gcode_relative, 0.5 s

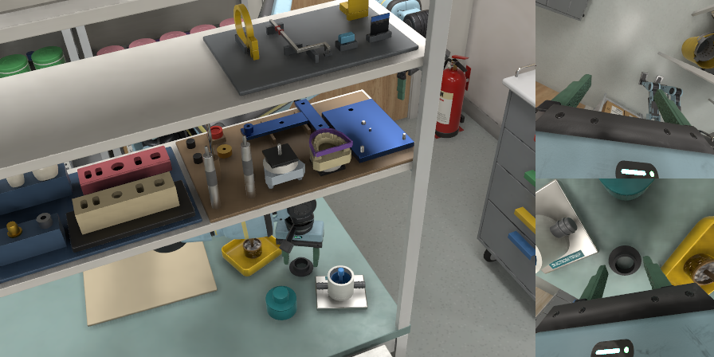R 525 -192 35, 0 0 -100, -81 -59 1, 62. L 377 466 165, 0 0 -100, 0 -100 0, 110. Base. Camera 1254 -899 1161, -58 50 -64, 69 72 -7

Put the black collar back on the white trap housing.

T1 G91 G1 X0.1 Y-0.1 Z-7.3 A0.0 B0.0 C0.0 S22.5
